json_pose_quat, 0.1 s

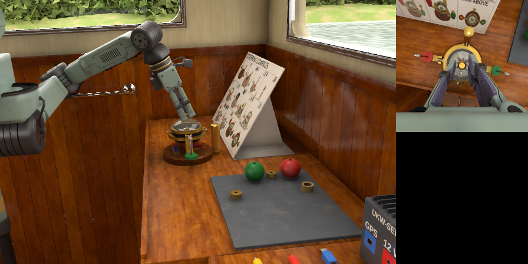R 663 148 963, 39 3 -92, 6 -100 -1, 27. Base. Camera 437 -937 1266, 22 92 -32, 97 -25 -4
{"arm": {"position": [0.663, 0.148, 0.963], "rotation": [0.009, -0.980, -0.030, -0.199], "gripper": 0.027}, "base": [0.000, 0.000, 0.000]}

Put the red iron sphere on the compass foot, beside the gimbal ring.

{"arm": {"position": [0.666, 0.144, 0.979], "rotation": [0.008, -0.979, -0.030, -0.201], "gripper": 0.067}}
